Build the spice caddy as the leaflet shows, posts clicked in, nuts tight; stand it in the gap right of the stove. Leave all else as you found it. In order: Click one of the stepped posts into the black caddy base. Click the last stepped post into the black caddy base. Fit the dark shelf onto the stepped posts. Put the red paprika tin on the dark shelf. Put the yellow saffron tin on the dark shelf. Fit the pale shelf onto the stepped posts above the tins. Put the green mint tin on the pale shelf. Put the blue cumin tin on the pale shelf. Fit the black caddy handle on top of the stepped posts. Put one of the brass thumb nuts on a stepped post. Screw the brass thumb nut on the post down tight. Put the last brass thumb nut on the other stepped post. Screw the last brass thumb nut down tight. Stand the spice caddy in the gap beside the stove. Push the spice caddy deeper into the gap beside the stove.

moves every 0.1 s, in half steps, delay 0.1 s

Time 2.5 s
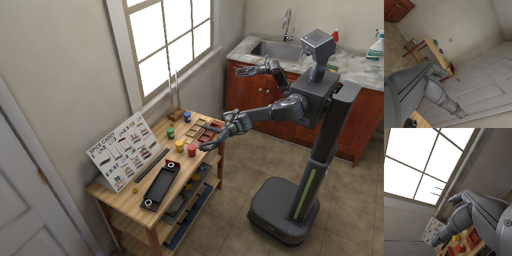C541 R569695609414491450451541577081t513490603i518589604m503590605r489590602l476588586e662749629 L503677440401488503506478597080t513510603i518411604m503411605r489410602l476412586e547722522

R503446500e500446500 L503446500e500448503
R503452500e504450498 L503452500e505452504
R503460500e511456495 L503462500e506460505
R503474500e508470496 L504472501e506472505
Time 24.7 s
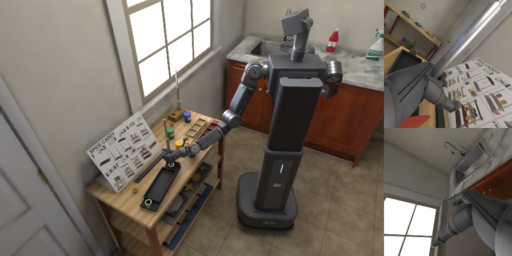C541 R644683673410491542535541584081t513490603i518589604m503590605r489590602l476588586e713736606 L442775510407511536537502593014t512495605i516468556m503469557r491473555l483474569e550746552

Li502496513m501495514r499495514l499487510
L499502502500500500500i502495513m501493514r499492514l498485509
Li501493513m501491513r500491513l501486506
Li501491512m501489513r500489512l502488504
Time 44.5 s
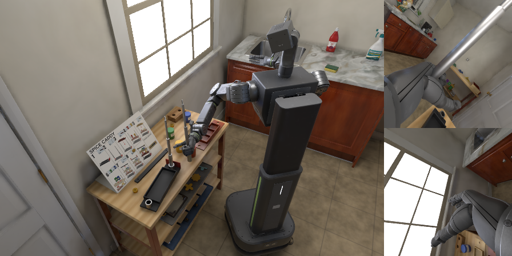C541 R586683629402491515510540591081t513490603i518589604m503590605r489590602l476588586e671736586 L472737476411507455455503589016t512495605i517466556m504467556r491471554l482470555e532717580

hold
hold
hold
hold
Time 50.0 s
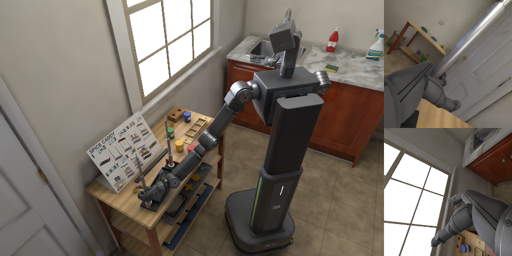C541 R587684630402490515509541591081t513490603i518589604m503590605r489590602l476588586e671736586 L416776442401507512512500599016t512495605i517466556m505467556r492471554l483470555e512741499

R487496493 L504502501
L503490502
L503484502
L503478502
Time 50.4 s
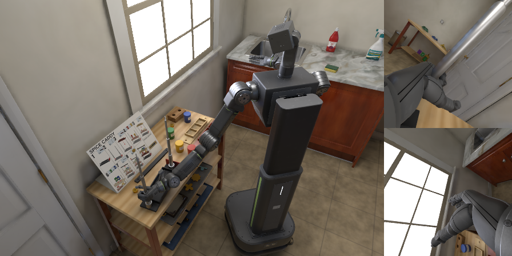C541 R585683629402491515510541591081t513490603i518589604m503590605r489590602l476588586e671736586 L416775441401507511511499599016t512495605i517466556m505467556r492471554l483470555e514744501

L504478501
hold
hold
hold
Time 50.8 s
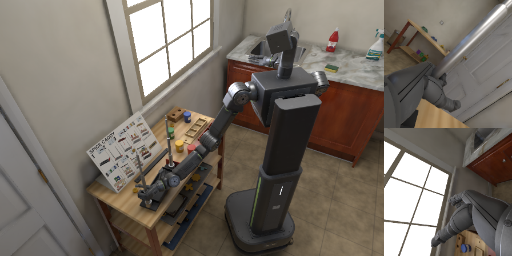C541 R585683629402491515510541591081t513490603i518589604m503590605r489590602l476588586e671736586 L416773442401504511511500599015t512495605i517466556m504467556r491471553l482469555e516745503

hold
hold
L500502497
L501506498
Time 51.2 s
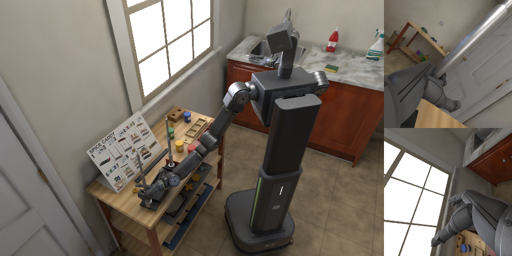C541 R585683629402491515510541591081t513490603i518589604m503590605r489590602l476588586e671736586 L417773442401504511511500599016t512495605i517466556m504467556r491471553l482469555e516745503

L501512498
L501512498
L503510500
hold
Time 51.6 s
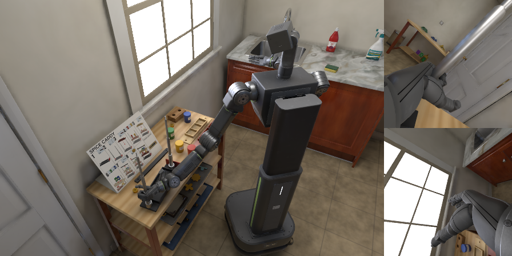C541 R585683629401491515510541591081t513490603i518589604m503590605r489590602l476588586e671736586 L416775442401504512512500599015t512495605i517466556m504467556r491471553l482469555e515744502

hold
hold
hold
Li500503505m500503506r500502505l502499507
L503502502i500503506m500499511r500498512l500495511
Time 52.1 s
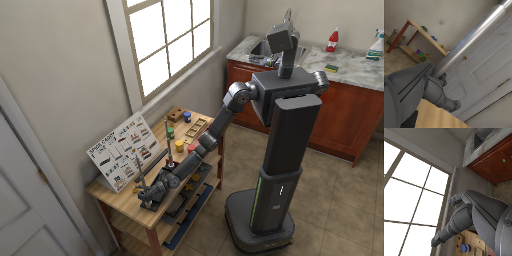C541 R585683629402491515510541591081t513490603i518589604m503590605r489590602l476588586e671736586 L416775441401504512512499599016t512495605i517466556m504467556r491471553l482469555e514744501

Li501500509m500497513r500497513l499495511
Li501495513m500495514r499495514l499493511
Li501494513m500493514r499493513l499491510
Li501492512m500491513r499491513l500491509
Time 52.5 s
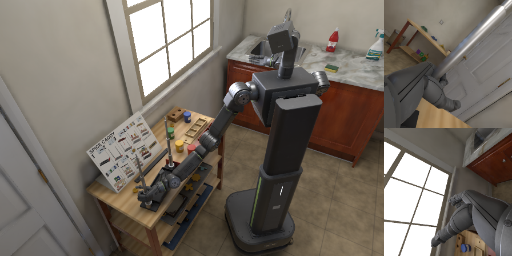C541 R585683629402491515510541591081t513490603i518589604m503590605r489590602l476588586e671736586 L417775441401505512512500599016t512495605i517467566m504466570r491469568l481465568e515744501

Li500490512m500489513r500489512l500493507
Li500489511m500487512r500487511l501496505
Li500490509m500485510r500486510l501497505
Li500492508m499484509r500484509l501497504
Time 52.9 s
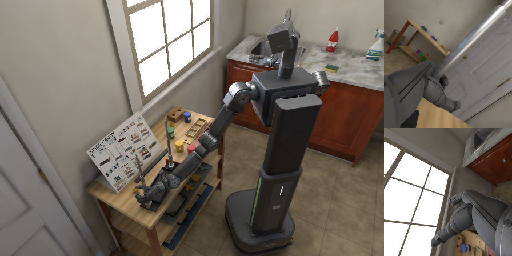C541 R585683629402491515510541591081t513490603i518589604m503590605r489590602l476588586e671736586 L417775441401505512512500599028t512495605i518456583m504453588r490457584l480455579e515744501

Li500494506m499486507r499485507l500497504
Li500495506m499489506r499488505l500496504
Li500496505m500492505r500491504l500496504
Li500496505m500493505r500493504l500496503
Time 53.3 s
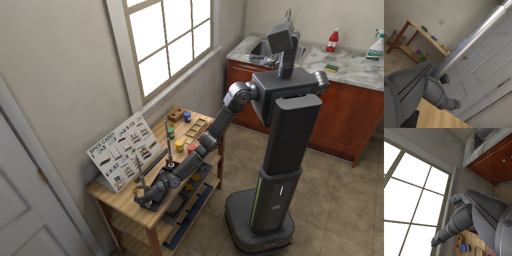C541 R585683629402491515510541591081t513490603i518589604m503590605r489590602l476588586e671736586 L417775441401505512512500599041t512495605i518447592m503435598r490438595l481451584e515744501

L509500501i500496504m500494504r500494504l500496503e512506501
L524498500i500495504m500494503r500494503l500495503e529518504
L542496496i500495504m500495502r500494503l500495503e550528506
L559492493i500495503r500494502l500495502
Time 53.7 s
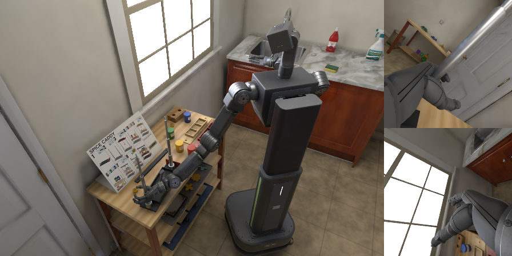C541 R585683629402491515510541591081t513490603i518589604m503590605r489590602l476588586e671736586 L418775442401505512512500599049t512495605i518440599m503426604r490428600l480444589e519746502

L570490492500500503500i500494503l499495502
L579488490i500494503r500498501l499494502
L584488489i500494502l499494501
L589488490i500494502l499494501
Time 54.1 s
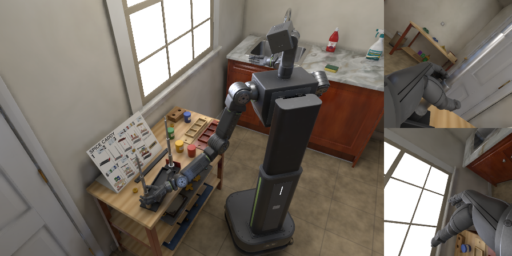C541 R585683629402491515510541591081t513490603i518589604m503590605r489590602l476588586e671736586 L430774440401505512512500599054t512495605i518432603m503424605r490423602l479437592e532751502

L581486494497508500500i500494502l499494500
L562484503493522503500i500495501l499494500
L543482512490536503500i500496501l499494499
L532482521489544505500l499494499
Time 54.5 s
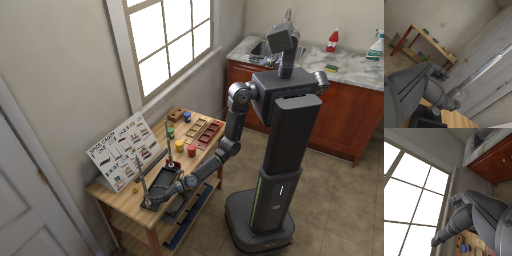C541 R585683629402491515510541591081t513490603i518589604m503590605r489590602l476588586e671736586 L441772440401505516516501599058t512495605i518426605m503423605r490423602l478430592e544753500

L528482526490546507500l499494499
L529480531490548510500e528488461
L529478536489548512500l500498499e517490470
L527478537489548512500e505492479
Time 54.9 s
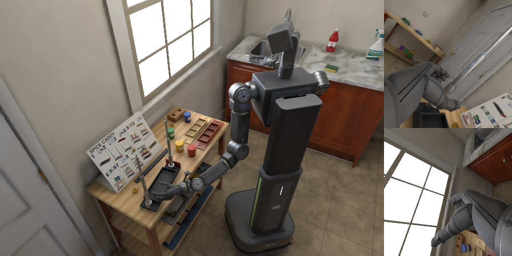C541 R585683629402491515510541591081t513490603i518589604m503590605r489590602l476588586e671736586 L446769445408503539540508592059t512495605i518423606m503423605r490423602l477423591e553751490

L527478537489548512500e500492480
L526476539488548513500
L526478539488548513500
L526476539487548515500
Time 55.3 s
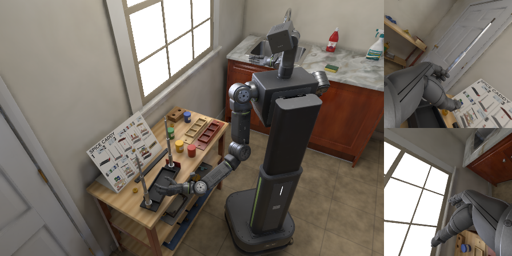C541 R585683629402491515510541591081t513490603i518589604m503590605r489590602l476588586e671736586 L451765452422501563562517577059t512495605i518423606m503423605r490423602l478425592e553750487

L528476540488548516500
L527476542487546518500
L526478543485546517500
L524478545484546518500e486480465
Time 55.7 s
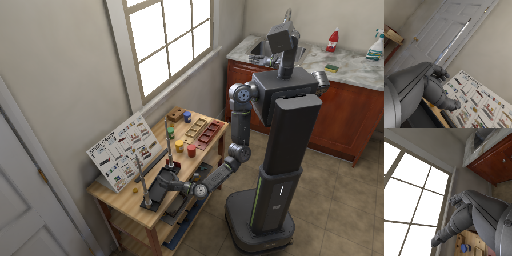C541 R585683629402491515510541591081t513490603i518589604m503590605r489590602l476588586e671736586 L456761459441500581578528556059t512495605i518423606m503423605r490423602l478425592e552747482

L526478546484546518500
L528478547484544518500
L529480548482544519500e488480469
L530478551480544520500e498466449
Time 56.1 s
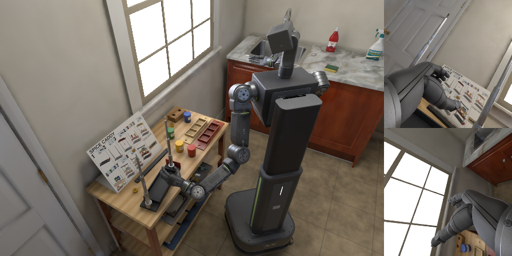C541 R585683629402491515510541591081t513490603i518589604m503590605r489590602l476588586e671736586 L461758468464503593586540532059t512495605i518423606m503423605r490423602l478425592e550745477

L530478554479544519500e505452432
L530480554480540518500e508442424
L533482556478538516500e508442431
L535484560477538515500e507448443
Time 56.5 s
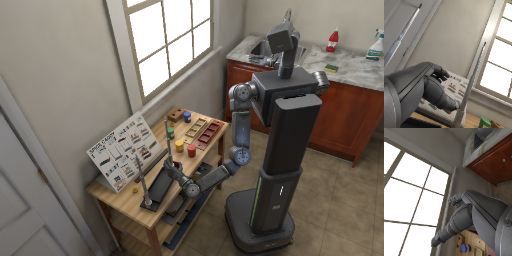C541 R585683629402491515510541591081t513490603i518589604m503590605r489590602l476588586e671736586 L466755477487512598586551505059t512495605i518423606m503423605r490423602l478425592e551738468

L540486568474538516500e511458458
L542486575471536516500
L547488586468534514500
L551490594463532510500
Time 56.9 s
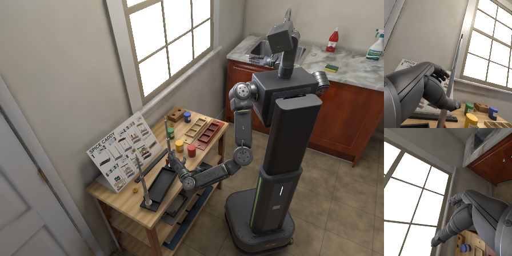C541 R585683629402491515510541591081t513490603i518589604m503590605r489590602l476588586e671736586 L474753489508528596578558477059t512495605i518423606m503423605r490423602l478425592e554730459

L555492604458528507500
L559496612456522503500e540460472
L562502622456518496500e533450465
L563510627455512490500e520444462
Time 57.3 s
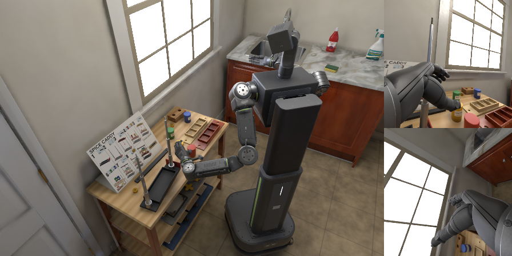C541 R585683629402491515510541591081t513490603i518589604m503590605r489590602l476588586e671736586 L482753504520547586572553454059t512495605i518423606m503423605r490423602l478425592e559727456

L564516630456506483500e507456470
L561520631458502479500e489468477
L557522633462500477500
L554524633468498477500
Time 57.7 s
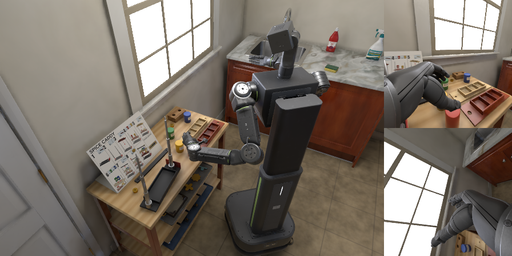C541 R585683629402491515510541591081t513490603i518589604m503590605r489590602l476588586e671736586 L493756524530565570573532439059t512495605i518423606m503423605r490423602l478425592e561719451

L555526632473498476500e402478488
L553528628479500478500e414520517
L545524614483500483500e446556540
L535520595489498487500e475570548
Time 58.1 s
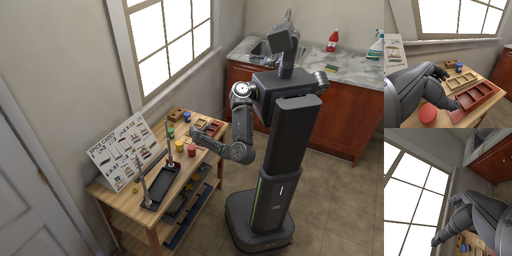C541 R585683629402491515510541591081t513490603i518589604m503590605r489590602l476588586e671736586 L502762545541571558576509435059t512495605i518423606m503423605r490423602l478425592e547716449

L530518581493496493500e494570553
L531520577496494495500e506572556
L528520570498494496500e507562552
L523516556e496542539
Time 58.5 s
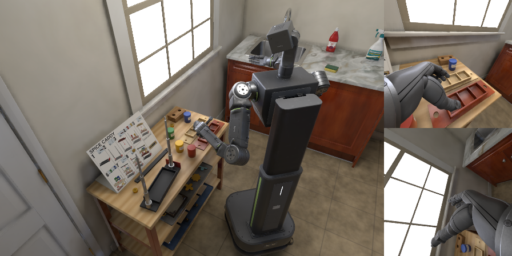C541 R585683629402491515510541591081t513490603i518589604m503590605r489590602l476588586e671736586 L508766561544571555577501436059t512495605i518423606m503423605r490423602l478425592e544728458

L515510538e488522523
L509504519e490508510
Le493502503
hold
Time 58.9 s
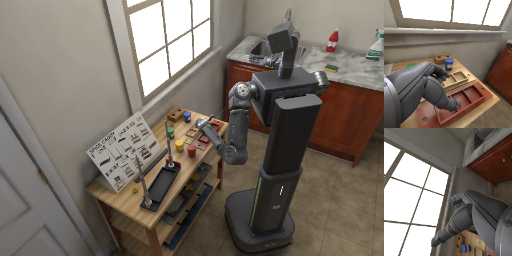C541 R585683629402491515510541591081t513490603i518589604m503590605r489590602l476588586e671736586 L511768568544571555578500438059t512495605i518423606m503423605r490423602l478425592e544733463

hold
hold
B498501504
B491503517
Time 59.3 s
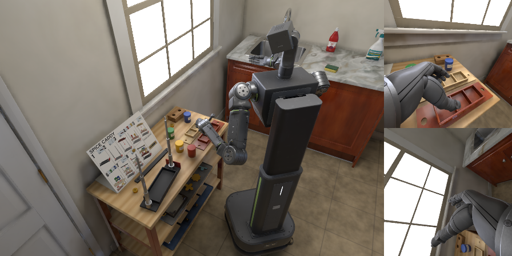C541 R585683629402491515510541591081t513490603i518589604m503590605r489590602l476588586e671736586 L511768569544571555578500438059t512495605i518423606m503423605r490423602l478425592e543733463

B482505534
B473506550
B468508559
B466509563
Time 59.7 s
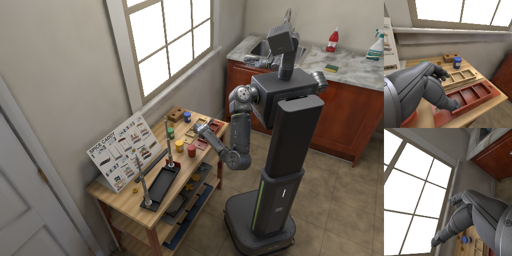C541 R574684620401491505501541591081t513490603i518589604m503590605r489590602l476588586e664736584 L505768553539571559584500445059t512495605i518423606m503423605r490423602l478425592e548733449

B467508561
B472507553
B479505540
B488503523
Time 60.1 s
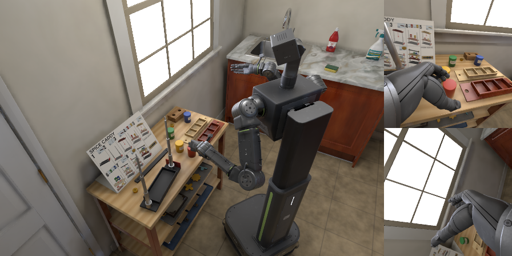C541 R554683596401491487485540590081t513490603i518589604m503590605r489590602l476588586e649736579 L499768518528571565592500461059t512495605i518423606m503423605r490423602l478425592e559733425

hold
hold
hold
hold
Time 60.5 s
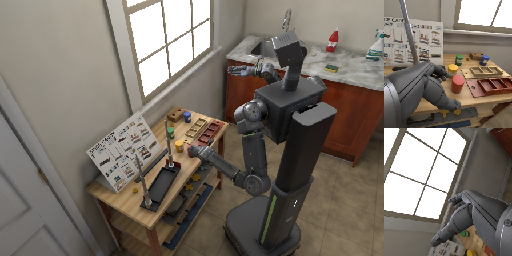C541 R551683591402491483481541589081t513490603i518589604m503590605r489590602l476588586e646736577 L499768511525571566594500465059t512495605i518423606m503423605r490423602l478425592e563733420

hold
hold
hold
L502500501
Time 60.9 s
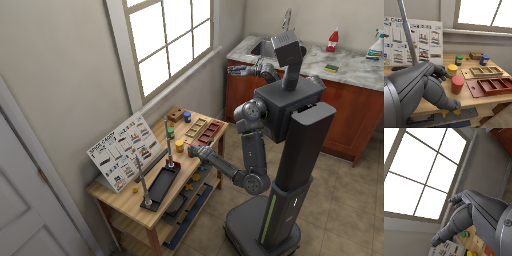C541 R551683592402491483481541589081t513490603i518589604m503590605r489590602l476588586e646736577 L499768511525571566594500465059t512495605i518423606m503423605r490423602l478425592e563733421

hold
hold
hold
R495514506507492493500
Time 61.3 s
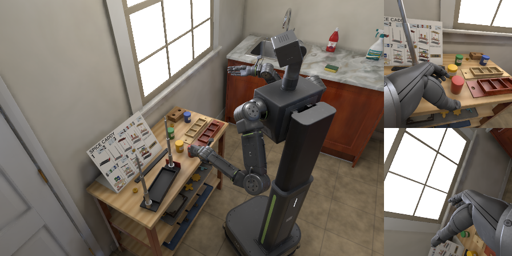C541 R551683592402491483481541589081t513490603i518589604m503590605r489590602l476588586e646736577 L499768511525571566594500465059t512495605i518423606m503423605r490423602l478425592e563733421

R489530515515484489500
R482548521522478484500
R478560521524476480500
R471574516527474480500
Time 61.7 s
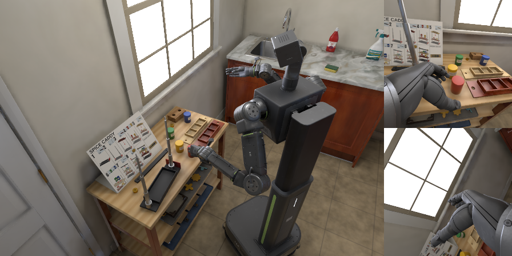C541 R549689594403499474476534591081t513490603i518589604m503590605r489590602l476588586e650735579 L499768511525571566594500465059t512495605i518423606m503423605r490423602l478425592e563733421

R466588513528470478500
R461600506528470478500
R460608503528470478500e513480517
R458616499528470478500
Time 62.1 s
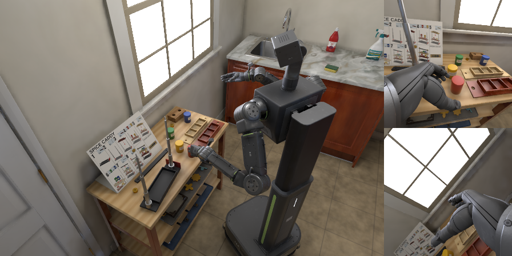C541 R542704595410516460464524590081t513490603i518589604m503590605r489590602l476588586e654732581 L499768511525571566594500465059t512495605i518423606m503423605r490423602l478425592e563733421

R458620497529470477500
R459624492529470477500
R458624489531470478500
R458624487531470478500
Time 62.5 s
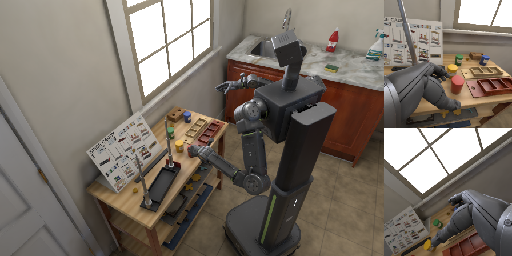C541 R536725595421534449451514586081t513490603i518589604m503590605r489590602l476588586e653729584 L499768511525571566594500465059t512495605i518423606m503423605r490423602l478425592e563733421

R459622485532470479500
R462620485534472477500
R463616483534472477500
R465612484534474477500e444490506
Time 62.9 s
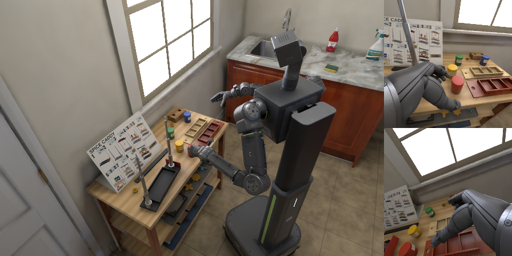C541 R528749592437555444436505577081t513490603i518589604m503590605r489590602l476588586e645728585 L499768511525571566594500465059t512495605i518423606m503423605r490423602l478425592e563733421

R467606484534474477500
R469598485534476477500
R472592484534476477500
R476584485535476476500
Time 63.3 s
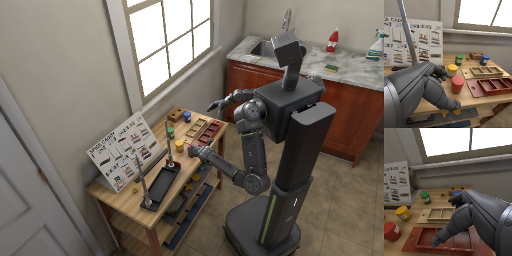C541 R523765590451570447427501569081t513490603i518589604m503590605r489590602l476588586e637727586 L499768511525571566594500465059t512495605i518423606m503423605r490423602l478425592e563733421

R479574488535476476500
R483564490535476476500
R485556489535476476500
R489546492534478477500
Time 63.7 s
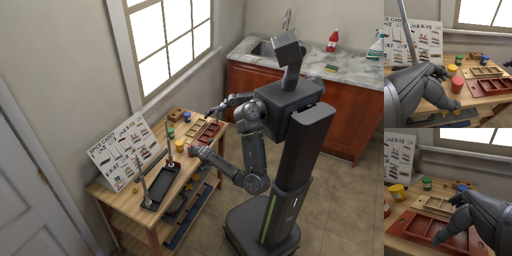C541 R520778588469585457418499558081t513490603i518589604m503590605r489590602l476588586e627726584 L499768511525571566594500465059t512495605i518423606m503423605r490423602l478425592e563733421

R491542491530480480500
R495538494521486485500
R497534493513492492500
R499522494
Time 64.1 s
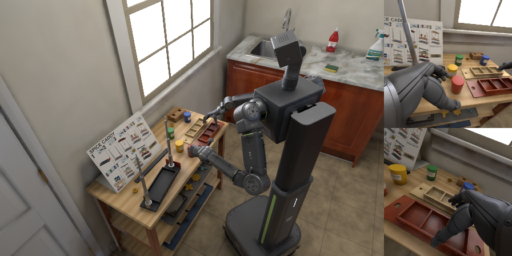C541 R519785587482593468412500548081t513490603i518589604m503590605r489590602l476588586e620725582 L499768511525571566594500465059t512495605i518423606m503423605r490423602l478425592e563733421

R502512497
R501502498501500498500
hold
hold
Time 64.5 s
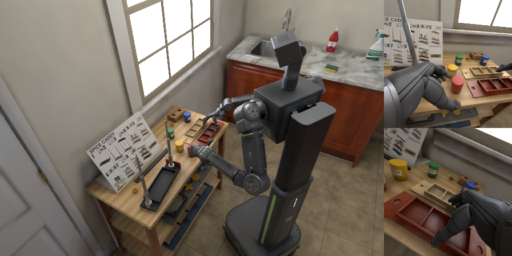C541 R519788587484594470412500548081t513490603i518589604m503590605r489590602l476588586e618725581 L499768511525571566594500465059t512495605i518423606m503423605r490423602l478425592e563733421

hold
R500520493
R497540488
R495552484
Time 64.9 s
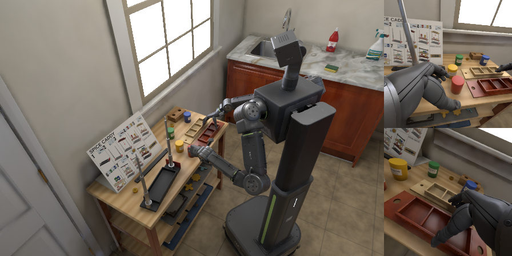C541 R518789586484594470412500548081t513490603i518589604m503590605r489590602l476588586e617726580 L499768511525571566594500465059t512495605i518423606m503423605r490423602l478425592e563733421

R495552486
R497544488
R499534492502502501500
R501522496
